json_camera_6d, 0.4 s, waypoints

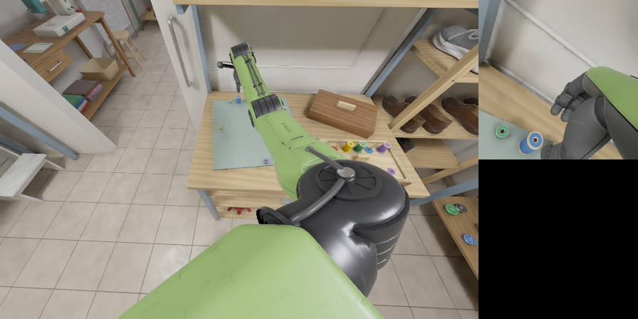R -2 -369 806, 1 53 85, 4 -85 53, 41, tips 15 19 125, 24 75 126, 6 75 126, -10 41 66. Base. Camera 1460, 0 -53 -85
{"arm": {"position": [-0.002, -0.369, 0.806], "rotation": [-0.999, -0.030, 0.033, 0.043, -0.849, 0.526], "gripper": 0.041, "thumb": [0.015, 0.019, 0.125], "index": [0.024, 0.075, 0.126], "middle": [0.006, 0.075, 0.126], "ring": [-0.010, 0.041, 0.066]}, "base": [0.000, 0.000, 0.000]}

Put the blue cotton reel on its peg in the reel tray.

{"arm": {"position": [-0.005, -0.335, 0.862], "rotation": [-1.000, -0.021, 0.014, 0.025, -0.849, 0.528], "gripper": 0.045, "thumb": [0.015, 0.017, 0.125], "index": [0.024, 0.077, 0.126], "middle": [0.006, 0.077, 0.126], "ring": [-0.010, 0.041, 0.065]}, "base": [0.000, 0.000, 0.000]}
